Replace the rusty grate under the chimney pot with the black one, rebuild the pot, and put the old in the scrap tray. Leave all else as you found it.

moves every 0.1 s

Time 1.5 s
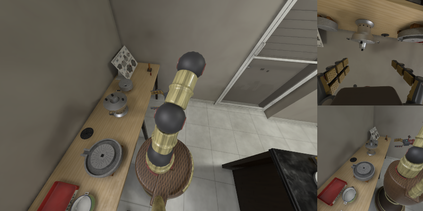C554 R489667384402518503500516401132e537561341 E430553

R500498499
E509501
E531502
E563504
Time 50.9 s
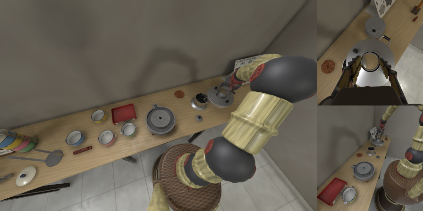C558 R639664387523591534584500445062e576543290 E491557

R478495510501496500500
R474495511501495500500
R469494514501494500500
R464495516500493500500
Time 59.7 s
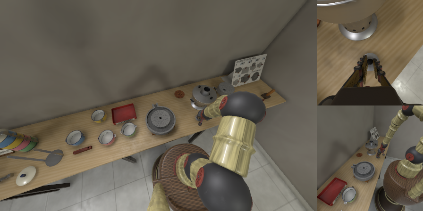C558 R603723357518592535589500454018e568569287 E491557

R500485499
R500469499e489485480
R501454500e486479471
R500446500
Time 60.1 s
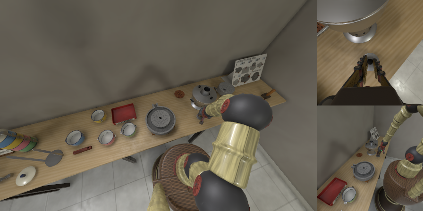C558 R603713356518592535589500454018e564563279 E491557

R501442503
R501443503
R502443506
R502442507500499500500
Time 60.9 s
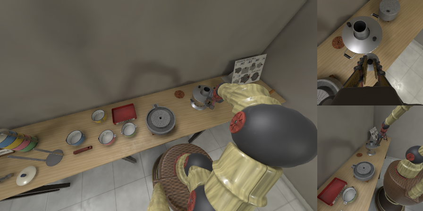C558 R605669363518592536589500455018e555546261 E491557

R509473537
R510486544500498500500
R511493549501498500500
R512495551501498500500
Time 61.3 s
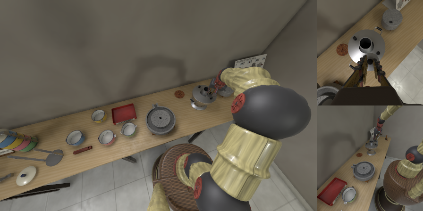C558 R609659383516592535591500458018e560547274 E491557

R511498548501498500500e515514540
R509504541502498500500e513516536
R506509527e509513527
R503511514502499499500e506509518
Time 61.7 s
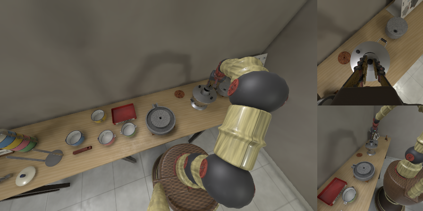C558 R613661400515592536592500460018e565551288 E491557

R500507504e502506510
Re501504505
hold
hold
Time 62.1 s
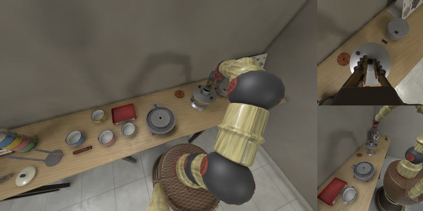C558 R613663402516592537592500461018e566552290 E491557

hold
hold
R499498498
R498498498
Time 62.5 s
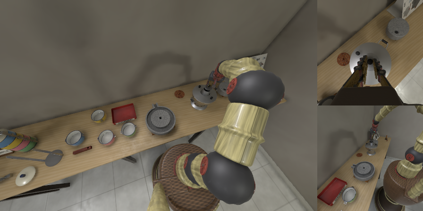C558 R613663401516592537592500461018e566552289 E491557

hold
hold
hold
R499499499
R499502498
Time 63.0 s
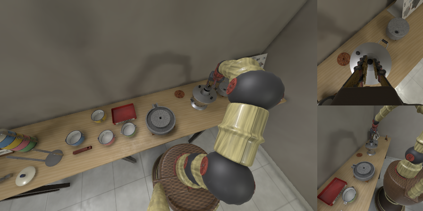C558 R613663402516592537592500461018e566552290 E491557

R499504498
R499504498
R499503499
R499503499
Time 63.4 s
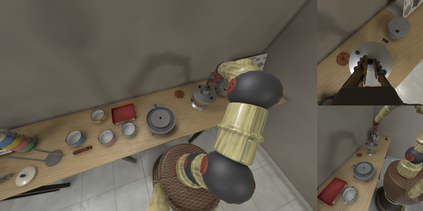C558 R613666401516592537592500461018e566553290 E491557

R499503499
R500503499
R499504498
hold
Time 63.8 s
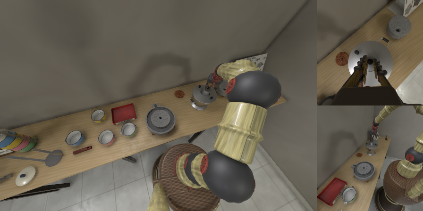C558 R613668401516592537592500461018e567554291 E491557

hold
hold
R500499499500500500520
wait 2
R499499499
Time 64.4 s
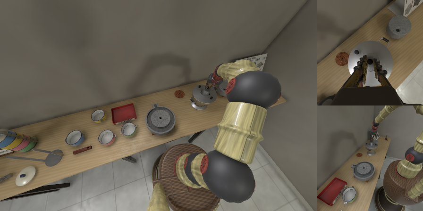C558 R613668401516592537592500461021e567554291 E491557

hold
hold
hold
hold
hold
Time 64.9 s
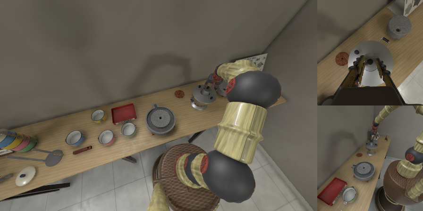C558 R613668401516592537592500461038e567554291 E491557

hold
R499484499500500500508
R498470500
R491469503500499500500
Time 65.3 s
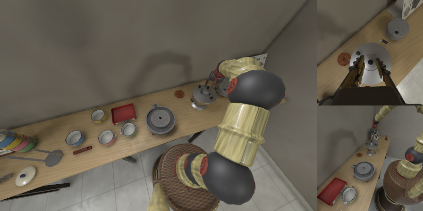C558 R613661402516592537592500461038e566552289 E491557

R481481507500497500500
R468497516500494500500
R459509522501492500500
R457518522501492500500
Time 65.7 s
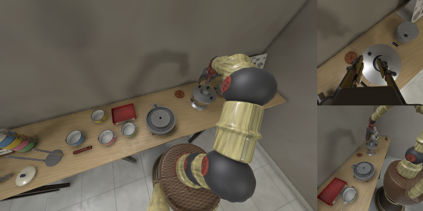C558 R599661410512592538595500470046e563552292 E491557

R461518520501492500500
R469517515501494500500
R475514512501495500500
R473518513501495500500
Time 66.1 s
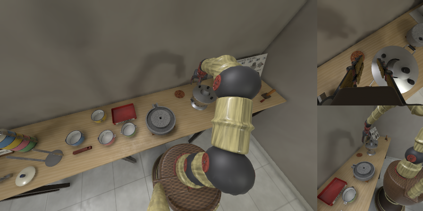C558 R586669416510591540598499478046e560555298 E491557

R467525516501494500500
R464534518501493500500
R466538517501494500500
R471542514502495501500
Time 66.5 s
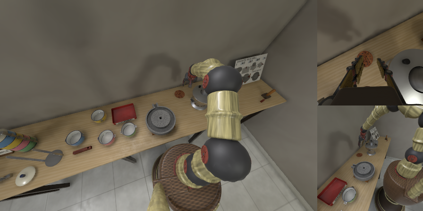C558 R572684424506591541599499486046e557562307 E491557

R476546511502495501500
R483548507
R489547505501498500500
R494538502
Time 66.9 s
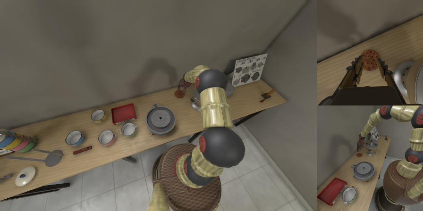C558 R565705428504591542600500491046e555573317 E491557

R498527500
R500512499
hold
hold
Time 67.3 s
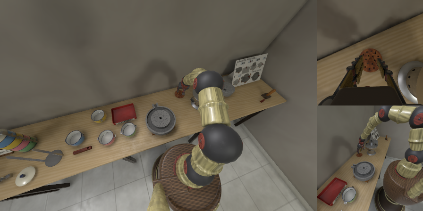C558 R565710428504590542600500491046e555578320 E491557

hold
R500499499
hold
R500504502500500500486
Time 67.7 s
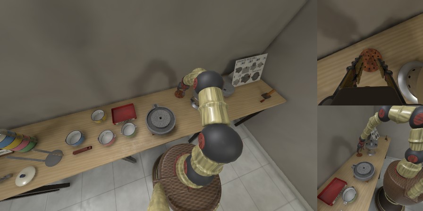C558 R565711428504591542600500491046e555578320 E491557

R501513507
R501521508
R501523504
R500520500
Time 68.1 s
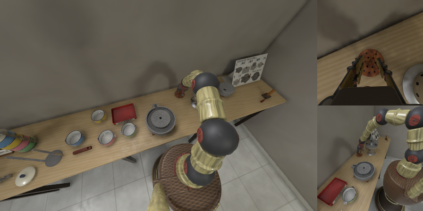C558 R565720431504591542600500491041e556584325 E491557

R500515498
R500508499
hold
hold
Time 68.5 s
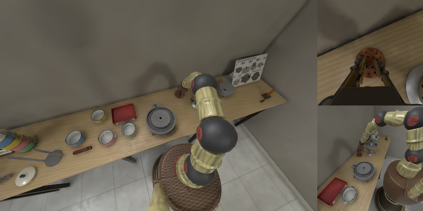C558 R565724431504591542600500491032e556587327 E491557

hold
R500499498
R500499499500500500468
hold
hold
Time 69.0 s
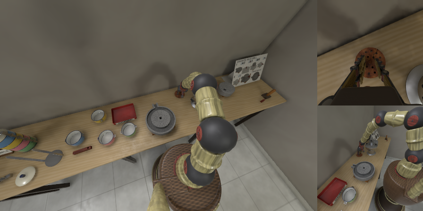C558 R565724431504591542600500491032e556587327 E491557

hold
hold
hold
hold
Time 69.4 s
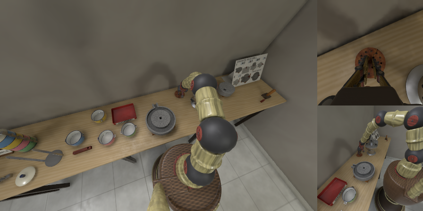C558 R565724431504591542600500491013e556587327 E491557

hold
hold
hold
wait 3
R501497499
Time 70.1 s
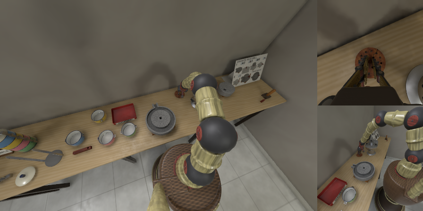C558 R565724431504591542600500491013e556587327 E491557

hold
hold
R500497499
R500495499
R499484499
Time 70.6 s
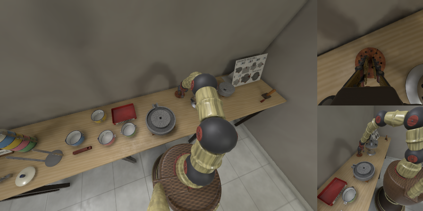C558 R565724430504591542600500491013e556587327 E491557

R498470498
R493456496500499500500
R487449493500498500500
R477450489500496500500
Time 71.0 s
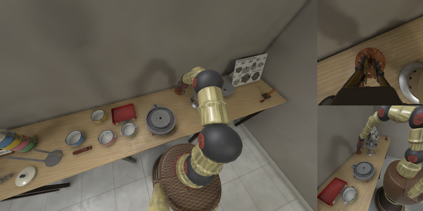C558 R561706429503591542600500493013e554577320 E491557

R468457485500495500500
R461467481500494500500
R456475479500493500500
R453483476500491500500
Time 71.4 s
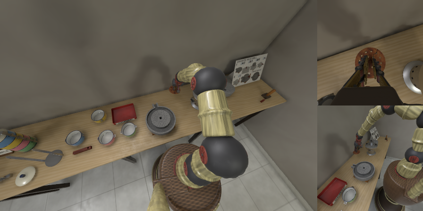C558 R547694422500590543600499501013e548566310 E491557

R451488476500491501500
R451492476500491501500
R451494476500491500500
R451495475500490500500
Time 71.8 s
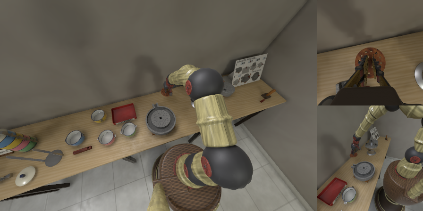C558 R523691411494590542599499515013e542561303 E491557

R450495475499490501500
R451495475499490501500
R451495476500490501500
R452495476500490501500
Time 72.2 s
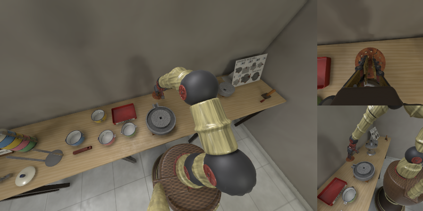C558 R503690402488591541596499529013e535559298 E491557

R452495475500490501500
R451494475500490501500
R451495475500490500500
R451495476500489500500
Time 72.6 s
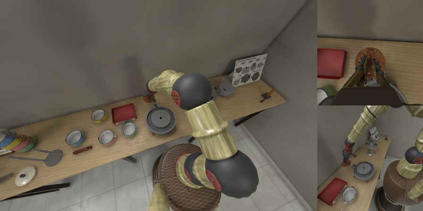C558 R482689392483591539590499543013e529557294 E491557

R451495475499489501500
R452495475500490501500
R452495476500490501500
R452495476500490501500
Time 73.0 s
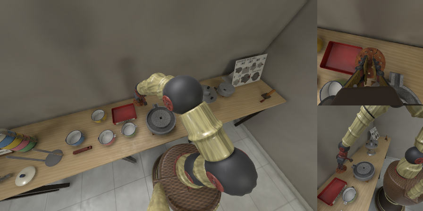C558 R463688383478591536584499554013e523557291 E491557

R451496476500490501500
R452499475500490501500
R452504475500490501500
R454510477500491501500
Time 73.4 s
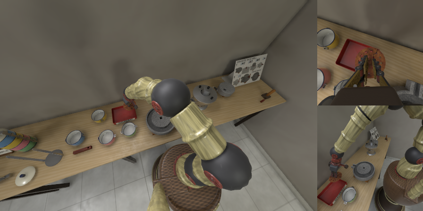C558 R440689372472591532575500567013e515559290 E491557

R458518478500492501500
R467527483500493501500
R477533487500495501500
R488530492500497501500
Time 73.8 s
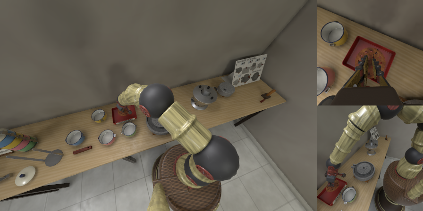C558 R428701367470591529569500572013e505566293 E491557

R496521497
R501509499
R502502498
R501497499
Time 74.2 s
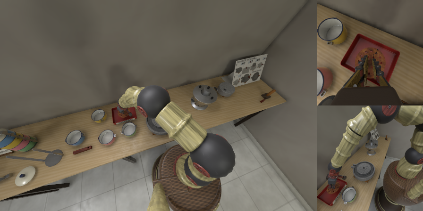C558 R427707366469590529568500573013e503570294 E491557

R501497499
hold
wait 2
R502496500
hold
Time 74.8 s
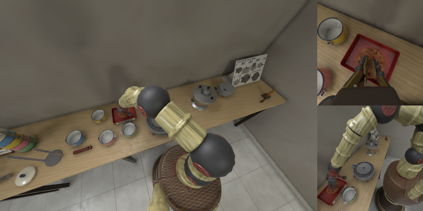C558 R427707366469591529568500573013e503570294 E491557

hold
hold
R497511502
R493524505
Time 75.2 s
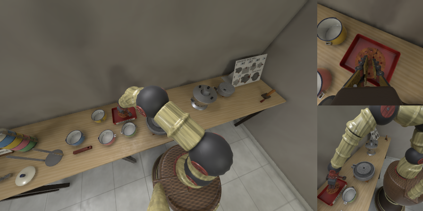C558 R425711367469591529568500573013e501572296 E491557

R494530504
R497525502
R501519499
R502512499
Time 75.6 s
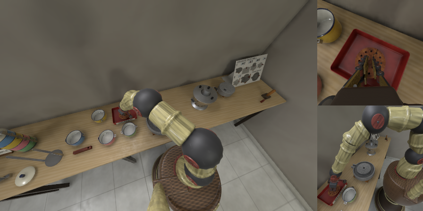C558 R424722368469591529568500573013e497580299 E491557

R502505499
hold
hold
R501497499
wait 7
R501498499500500500519
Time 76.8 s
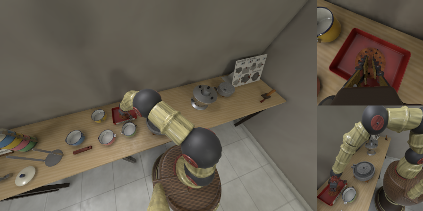C558 R424723368469590529568500573013e496581300 E491557

hold
hold
hold
hold
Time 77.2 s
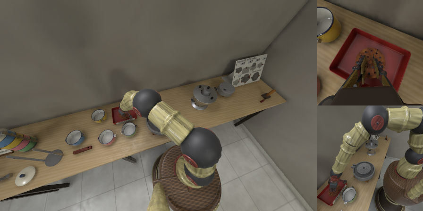C558 R424723368469591529568500573028e496581300 E491557

hold
hold
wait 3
R501483499500500500538
R502466499
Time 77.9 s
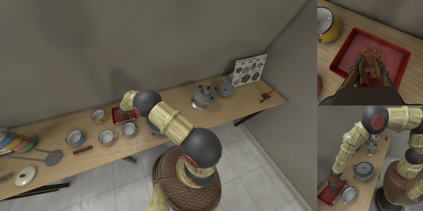C558 R424721368469591529568500573032e497580299 E491557

R504452496
R509448492
R514449487
R518455483
